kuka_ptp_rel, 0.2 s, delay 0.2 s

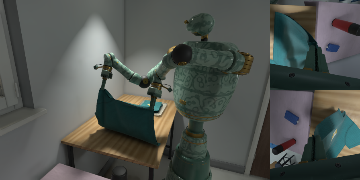R joints 51 -1 26 85 110 155 -62, 565 -333 365, 33 20 -92, -39 -86 -32, 5. L joints 103 -10 -118 103 107 -93 84, 351 -39 295, 34 20 -92, 78 48 40, 3. Torso joints 486. Base. Camera 871 763 704, -43 -85 -30, -89 45 2

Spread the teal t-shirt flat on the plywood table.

R: PTP_REL {A1 -2.18, A2 2.26, A3 -1.79, A4 5.72, A5 2.64, A6 3.00, A7 3.22}
R: GRIP(6.2)
L: PTP_REL {A1 2.15, A2 1.90, A3 -0.03, A4 2.39, A5 -2.43, A6 -0.97, A7 -1.81}
L: GRIP(0.4)
